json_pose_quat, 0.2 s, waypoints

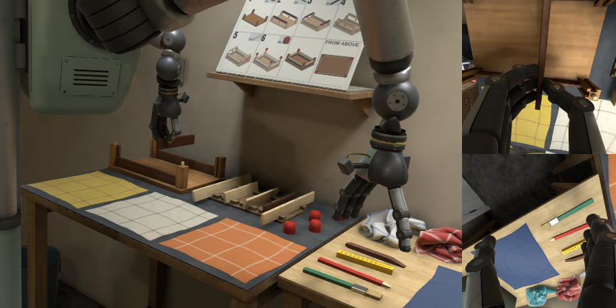R 508 -380 168, 0 0 -100, 0 100 0, 126, tips 0 -75 145, 23 74 147, 0 74 147, -23 74 147. L 416 433 146, 10 20 -98, 41 -90 -14, 2, tips 0 12 144, 23 -9 146, 0 -8 146, -23 -8 146. Base. Camera -138 -969 480, 48 85 -24, 88 -47 9
{"right": {"position": [0.508, -0.380, 0.168], "rotation": [0.001, 0.000, -1.000, -0.001], "gripper": 0.126, "thumb": [0.000, -0.075, 0.145], "index": [0.023, 0.074, 0.147], "middle": [0.000, 0.074, 0.147], "ring": [-0.023, 0.074, 0.147]}, "left": {"position": [0.416, 0.433, 0.146], "rotation": [0.087, -0.973, -0.204, -0.068], "gripper": 0.002, "thumb": [0.000, 0.012, 0.144], "index": [0.023, -0.009, 0.146], "middle": [0.000, -0.008, 0.146], "ring": [-0.023, -0.008, 0.146]}, "base": [0.000, 0.000, 0.000]}

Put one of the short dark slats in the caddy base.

{"right": {"rotation": [0.001, 0.000, -1.000, 0.000]}, "left": {"position": [0.404, 0.462, 0.146], "rotation": [0.088, -0.972, -0.204, -0.069], "gripper": 0.000, "thumb": [0.000, -0.007, 0.134], "index": [0.023, 0.000, 0.142], "middle": [0.000, 0.003, 0.142], "ring": [-0.023, 0.002, 0.141]}}
